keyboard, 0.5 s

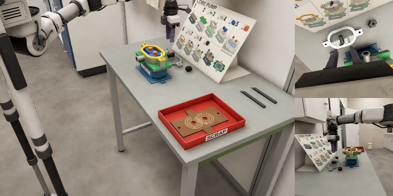R 97 507 1208, -1 100 -1, 33 -1 -94, 36. Camera 633, -2 58 81, 100 3 0

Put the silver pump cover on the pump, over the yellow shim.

> d5 f25 w7 q5
